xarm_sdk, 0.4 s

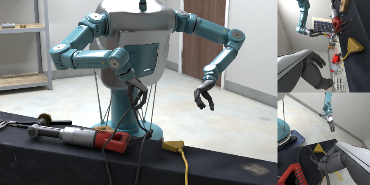R 585 -225 617, -17 -12 -98, 20 97 -15, 0, tips 13 37 125, 20 41 122, 3 52 127. L 613 120 570, 72 -11 -69, -14 94 -31, 49, tips 15 -15 124, 21 -79 126, 4 -79 125. Camera 1962 -900 1101, -86 43 -27, 45 89 0
right.set_servo_cartesian([584.9, -224.6, 616.8, -171.2, -8.0, 166.9])
right.set_gripper_position(0)
right.move_thumb(13.4, 37.3, 125.0)
right.move_index(20.4, 40.9, 122.1)
right.move_middle(3.4, 52.1, 127.1)
left.set_servo_cartesian([613.2, 120.1, 569.9, -155.9, 41.2, -154.9])
left.set_gripper_position(437)
left.move_thumb(15.1, -14.9, 124.2)
left.move_index(20.8, -79.1, 125.5)
left.move_middle(4.4, -79.4, 125.2)

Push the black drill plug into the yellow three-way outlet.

right.set_servo_cartesian([576.5, -196.2, 617.5, -172.2, -11.7, 153.2])
right.move_thumb(25.4, 94.3, 82.1)
right.move_index(15.9, 11.6, 98.6)
right.move_middle(6.1, 26.8, 111.1)
left.set_servo_cartesian([615.3, 108.7, 569.7, -148.0, 32.4, -138.1])
left.set_gripper_position(443)
left.move_thumb(15.1, -14.3, 124.3)
left.move_index(20.7, -79.5, 125.6)
left.move_middle(4.4, -78.9, 124.9)
